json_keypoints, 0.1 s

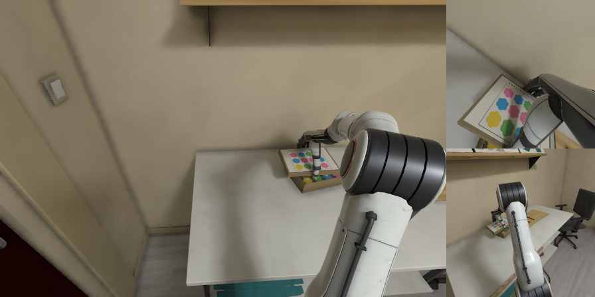R 708 -265 113, 1 -2 -100, 100 0 1, 136, tips 21 -24 171, 30 156 173, 6 155 175, -17 154 170, -40 146 146. Base. Camera 29 151 699, 80 -4 -60, -5 -100 0
{"arm": {"points": [705.9, -262.8, 232.7, 629.4, -265.1, 111.7, 785.7, -265.7, 113.8], "thumb": [20.9, -23.6, 170.9], "index": [30.2, 155.9, 173.5], "middle": [6.1, 154.7, 175.1], "ring": [-17.4, 154.3, 170.5], "little": [-39.9, 146.2, 146.0]}, "base": [0.0, 0.0, 0.000]}

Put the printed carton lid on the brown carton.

{"arm": {"points": [701.0, -299.2, 226.6, 625.3, -311.0, 105.6, 780.2, -289.9, 107.7], "thumb": [18.8, -14.6, 172.0], "index": [29.9, 142.4, 177.9], "middle": [6.0, 148.4, 176.2], "ring": [-17.6, 150.5, 171.6]}}
